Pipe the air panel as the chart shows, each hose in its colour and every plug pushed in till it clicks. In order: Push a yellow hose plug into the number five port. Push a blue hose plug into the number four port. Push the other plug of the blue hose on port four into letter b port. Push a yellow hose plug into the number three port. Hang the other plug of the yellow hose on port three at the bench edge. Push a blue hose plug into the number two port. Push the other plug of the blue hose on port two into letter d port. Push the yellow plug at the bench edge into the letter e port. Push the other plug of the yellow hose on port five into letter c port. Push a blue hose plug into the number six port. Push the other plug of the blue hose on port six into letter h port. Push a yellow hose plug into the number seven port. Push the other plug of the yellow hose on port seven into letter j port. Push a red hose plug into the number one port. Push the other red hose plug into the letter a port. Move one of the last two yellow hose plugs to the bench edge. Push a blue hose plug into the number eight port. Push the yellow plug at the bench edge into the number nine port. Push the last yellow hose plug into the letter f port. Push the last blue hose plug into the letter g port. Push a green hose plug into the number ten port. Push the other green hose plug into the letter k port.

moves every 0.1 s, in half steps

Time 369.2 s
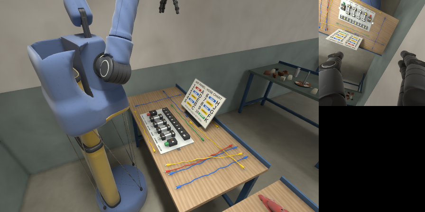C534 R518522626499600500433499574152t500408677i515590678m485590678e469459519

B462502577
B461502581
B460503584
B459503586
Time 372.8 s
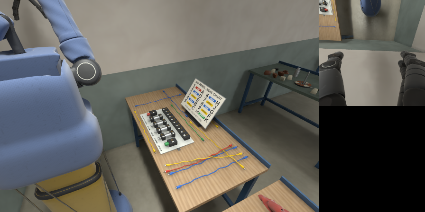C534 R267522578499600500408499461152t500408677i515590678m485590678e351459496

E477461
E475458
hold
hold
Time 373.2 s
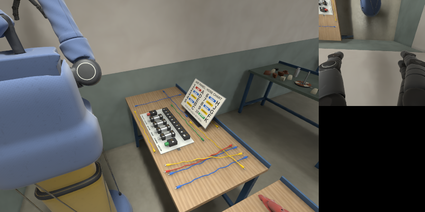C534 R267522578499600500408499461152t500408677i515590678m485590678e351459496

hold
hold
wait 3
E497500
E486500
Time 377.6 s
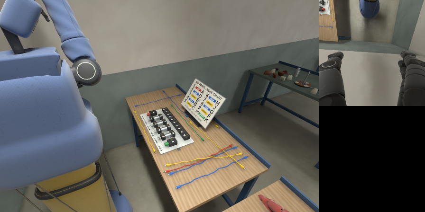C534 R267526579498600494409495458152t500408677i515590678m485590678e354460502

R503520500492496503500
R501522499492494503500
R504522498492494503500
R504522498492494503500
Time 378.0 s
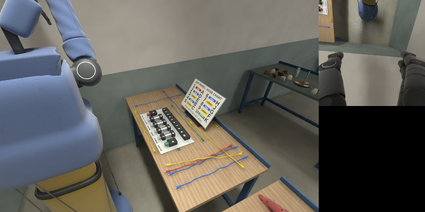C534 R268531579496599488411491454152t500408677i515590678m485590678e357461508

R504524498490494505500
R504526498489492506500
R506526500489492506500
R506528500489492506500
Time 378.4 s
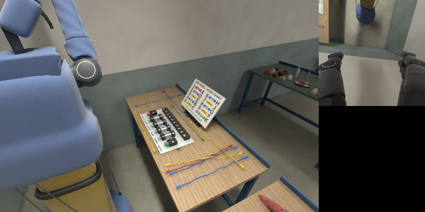C534 R270537580493598480415484451152t500408677i515590678m485590678e363464516

R504528498489494506500
R506528497489492506500
R508530497488492508500
R508530497488492508500
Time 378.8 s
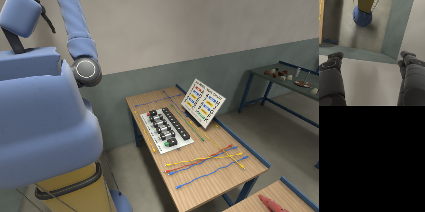C534 R271544580490595471418475448152t500408677i515590678m485590678e369468525

R510528498488492510500
R508528497488490510500
R513530498488490510500
R511530497488492510500e525540555
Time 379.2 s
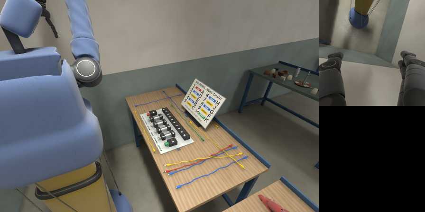C534 R274550581485591462424465445152t500408677i515590678m485590678e377473535

R511528497486492512500
R513528498486492512500
R515526498486490512500
R517526496488492513500
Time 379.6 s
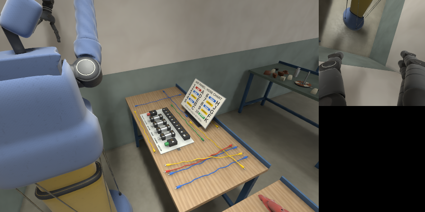C534 R277556581481586453431454444152t500408677i515590678m485590678e386481545

R518524495488492513500
R521524498487492515500
R521522498488492516500e545558552
R523524499488494516500e549564553
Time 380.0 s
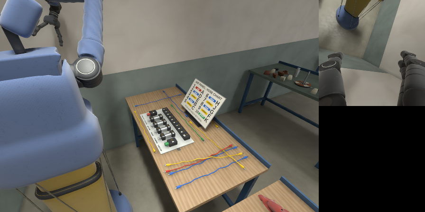C534 R281561581474579445440442444152t500408677i515590678m485590678e397491556

R526522502488494516500e549560547
R528520502489494517500e551558541
R530516500489494517500e554560539
R531516501490494520500
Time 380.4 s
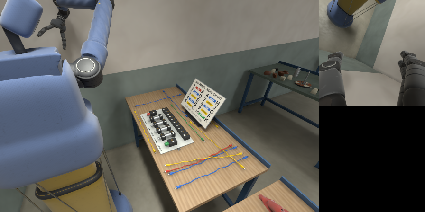C534 R287565582468571438451431447152t500408677i515590678m485590678e409504565

R533516503490494520500
R537518504491496519500
R538514505491498519500e559566527
R541514505492498520500e563572525
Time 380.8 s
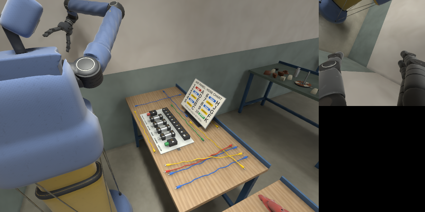C534 R295568584460562433462422450152t500408677i515590678m485590678e423517571

R544512508494498522500e563570520
R547512508495500520500e566566514
R549512509495500520500e567564510
R553510507495500520500e567566507
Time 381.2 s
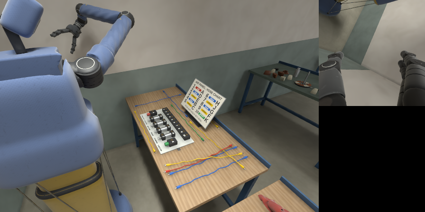C534 R305571587452554431475416452152t500408677i515590678m485590678e438532574

R556510510497502519500e571566502
R557510512498504520500e575564495
R560512511498504520500e573562491
R564510510499504518500e573564488
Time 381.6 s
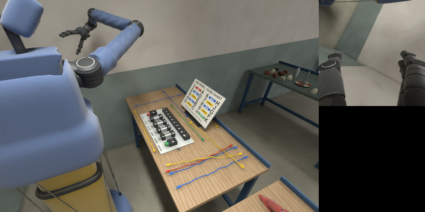C534 R318573590443545432486412454152t500408677i515590678m485590678e455546573

R567508510502506518500e574560481
R568510508502506518500e575558477
R571508508502506518500e574554472
R571508508504508517500e573550467
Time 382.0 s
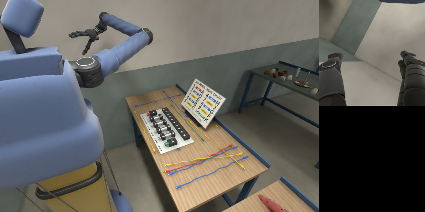C534 R333575593434539436495412452152t500408677i515590678m485590678e471559568

R574508508505508515500e575548465
R577508505506508514500e570544461
R578508503506510514500e574544454
R579506502508510512500e574536451
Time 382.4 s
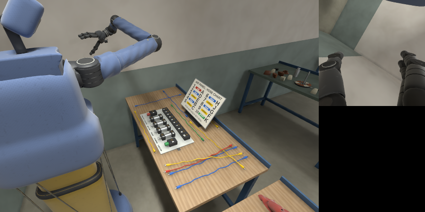C534 R349577595426535442500414448152t500408677i515590678m485590678e487569559

R581504500509510511500e570532450
R581504500509510511500e567530447
R581504501510512509500e568528443
R582506502513514509500e568526435
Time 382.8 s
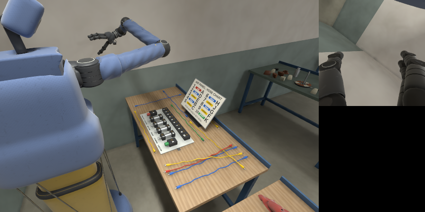C534 R367579597419533452502419442152t500408677i515590678m485590678e502576547

R584506503516514506500e564518436
R585506505519514506500e559514432
R585504507520514505500e555510434
R585504507521516503500e556506429
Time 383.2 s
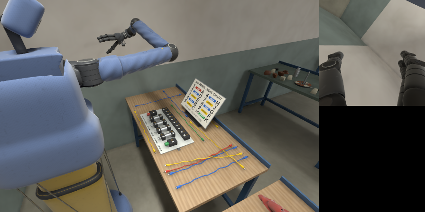C534 R385581599413535465498427431152t500408677i515590678m485590678e515579533

R584502506521516500500e553498430
R584502503521516498500e548496430
R582504499520514496500
R581510498520514493500
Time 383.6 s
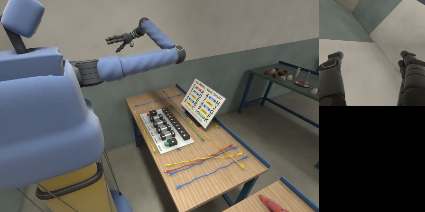C534 R403582601410540481489438422152t500408677i515590678m485590678e526578518

R581518498517514491500
R580532495512514487500
R580542489509512484500
R580550486508512483500e527470435
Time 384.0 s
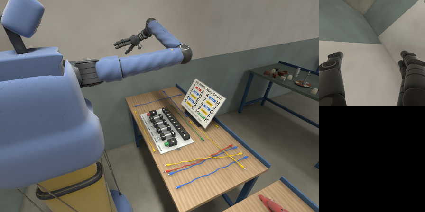C534 R420590600413549493477447418152t500408677i515590678m485590678e534573503

R578552482503510481500e523462439
R578552479502510480500
R584554476502510477500
R588544475505510477500e518448435
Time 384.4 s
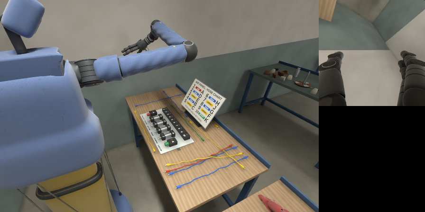C534 R437602597420560500464452420152t500408677i515590678m485590678e538565489

R577538472503508479500e510448447
R572534471502506477500e508446453
R571532470502506477500e502446456
R569526471502504477500e502444456
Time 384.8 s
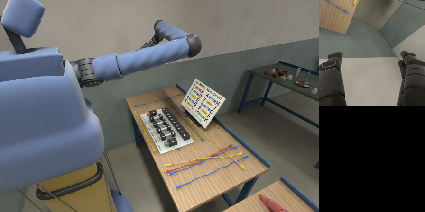C534 R453610592430571505454460421152t500408677i515590678m485590678e540554478

R568522470502504477500e498448463
R566518469500504479500e494444468
R564516469500502479500e494442465
R561510466500502479500e490442469
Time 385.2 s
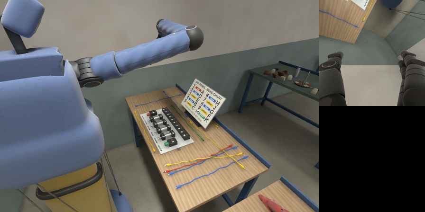C534 R467614587441580507447468422152t500408677i515590678m485590678e540543470

R557506468500500479500e488442475
R555504469500500479500e485440478
R552502469500500479500e482442481
R551500471500500479500e482444481
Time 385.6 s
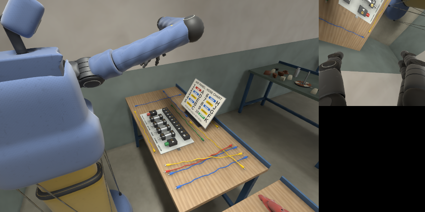C534 R479616581453588508443476422152t500408677i515590678m485590678e537531463

R548496471499500480500e481446485
R545494471499498480500e480446490
R541494473498498482500e480450492
R540490474498498482500e478450494
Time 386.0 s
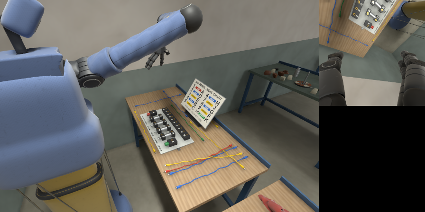C534 R489616576465593506441483421152t500408677i515590678m485590678e533519459

R536490476499498483500e477454495
R534488477499498483500e477454495
R533488479498498485500e477458498
R530486479498496485500e477460501
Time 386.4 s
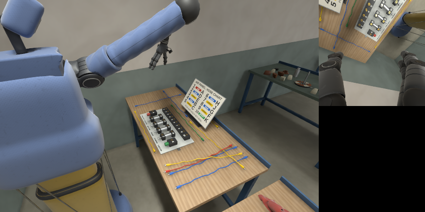C534 R497614572476597505440489420152t500408677i515590678m485590678e528510457

R527486479498496485500e477462501
R525486482499498486500e479464502
R523486483498498487500
R520486483498496487500
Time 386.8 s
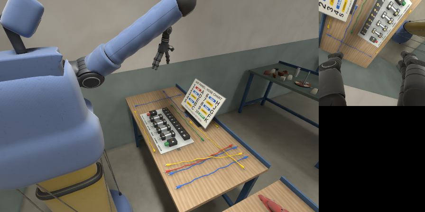C534 R502612569484599504441494419152t500408677i515590678m485590678e523502456

R519486485498496487500
R516486485498498490500e480474507
R515486487498498490500e480474507
R513486485498498490500e482478508
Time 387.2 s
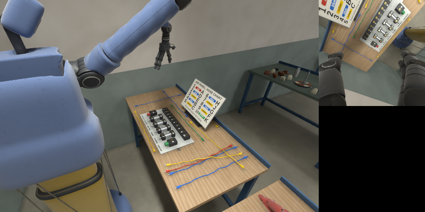C534 R506610566493600502443497418152t500408677i515590678m485590678e519495456

R511488488498498493500e486484509
R509488490498498493500
R509490490498498493500
R508490491500498494500
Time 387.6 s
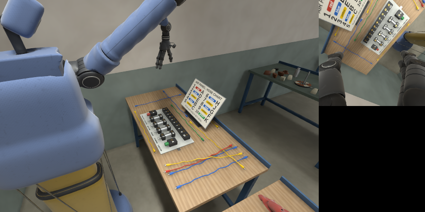C534 R509608565497600500444499417152t500408677i515590678m485590678e516491456

R505492494498498496500
R504492493
R503494494500500497500
R501494496
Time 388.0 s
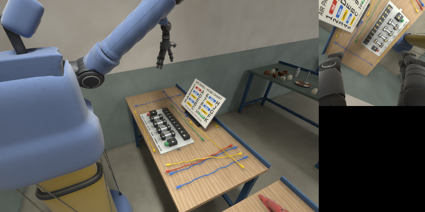C534 R510607564499600500444500417152t500408677i515590678m485590678e515490456

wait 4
R498496496
R495494493
hold
R497494494
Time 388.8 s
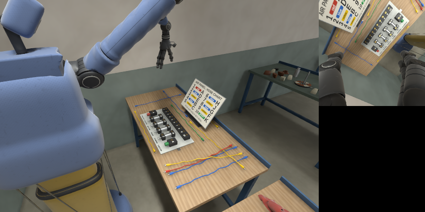C534 R510607564499600500444500417152t500408677i515590678m485590678e515490456

hold
hold
hold
hold
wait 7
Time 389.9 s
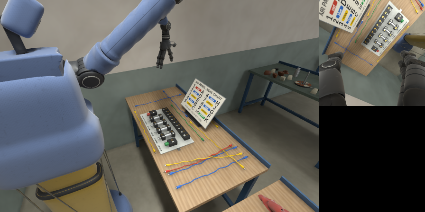C534 R510607564499600500444500417152t500408677i515590678m485590678e515490456

R497514486501504499500t500503500i500497500m500497500
R496532475500512497500t500512500i500489500m500489500
R494550462501528499500i500489500m500489500
R492560455503546497500t500510499i500490499m500490499
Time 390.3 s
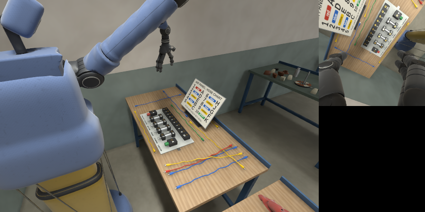C534 R509615559501600501433501426137t500420677i515579679m485579679e517493453

R490572448504566496500t500508499i500490499m500490499e534544477
R490578445504582496500t500507500i500489500m500489500
R490576445504590496500t500506500i500488500m500488500
R491572448507592495500t500506500i500488500m500488500
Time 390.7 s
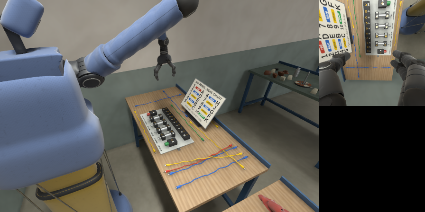C534 R508631548504600502403505476114t500428677i515565678m485565678e524502447

R491570451507592495500t500507500i500488500m500488500
R491570451508592497500t500508500i500488500m500488500
R491572451508592497500t500508500i500488500m500488500
R491574451511594497500t500509500i500488496m500488496
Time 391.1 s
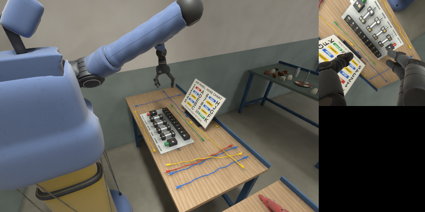C534 R507647538509600504409506541090t500438677i515550678m485550678e529509443

R492578449511592497500t500509500i500488491m500488491
R491580448513588498500t500510500i500487484m500487484
R491576451511574499500t500509500i500488486m500488486
R492568455510558498500t500512493i500489492m500489492
